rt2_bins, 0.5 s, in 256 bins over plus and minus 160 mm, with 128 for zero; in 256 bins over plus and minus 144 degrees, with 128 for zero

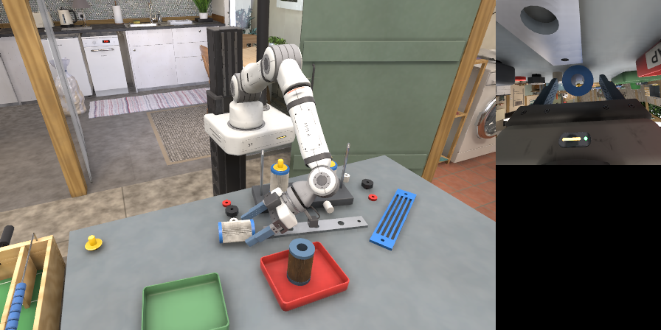R 650 -295 32, -28 -78 -57, 94 -34 0, 80. Camera 1187 -577 583, -76 40 -51, 46 89 0

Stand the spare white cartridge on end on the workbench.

0 128 128 125 128 128 128 209
